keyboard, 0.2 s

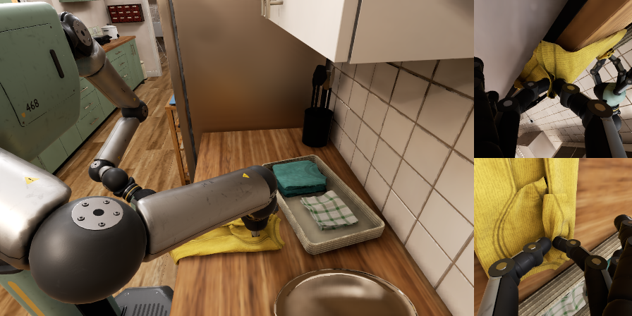R 22 565 524, -4 84 54, -9 -54 83, 0, tips 0 -11 145, 23 77 145, 0 6 148, -23 85 143. L -225 592 542, 79 45 -41, 61 -63 48, 0, tips 0 8 146, 23 -85 142, 0 -9 148, -23 -78 145. Base. Camera 1524, -2 55 84, 100 4 0

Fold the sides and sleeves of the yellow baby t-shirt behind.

R> f2 s1 i1 L> f1 s1 i1 e1 l1
